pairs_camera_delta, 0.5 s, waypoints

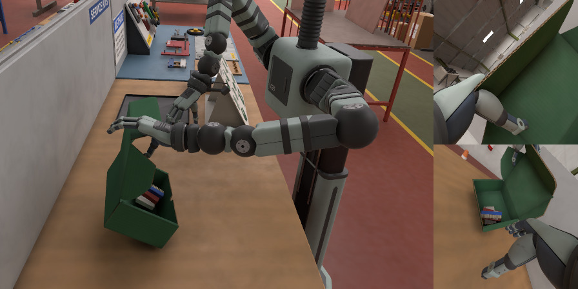R -102 -60 1210, -12 89 45, -68 26 -69, 81, tips 13 -11 103, 18 88 105, 3 90 105, -10 90 102. L -201 -4 889, -77 49 42, 62 72 30, 81, tips 14 7 102, 18 -89 104, 3 -89 105, -11 -90 102. Base. Camera 747, 7 -87 -49

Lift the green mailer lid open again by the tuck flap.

R: position x=+0 y=+0 z=+0 thumb thumb_x=+0 thumb_y=+0 thumb_z=+1 index index_x=+0 index_y=+1 index_z=-1 middle middle_x=+0 middle_y=+0 middle_z=+0 ring ring_x=+0 ring_y=+0 ring_z=+0 | L: position x=-28 y=+28 z=+0 rotation rx=+2.2 ry=-0.2 rz=-0.2 thumb thumb_x=+3 thumb_y=+0 thumb_z=+0 index index_x=+0 index_y=+0 index_z=+0 middle middle_x=+0 middle_y=+0 middle_z=+0 ring ring_x=+0 ring_y=+0 ring_z=+0 | base forward=+0 left=+0 turn_left=+0.0
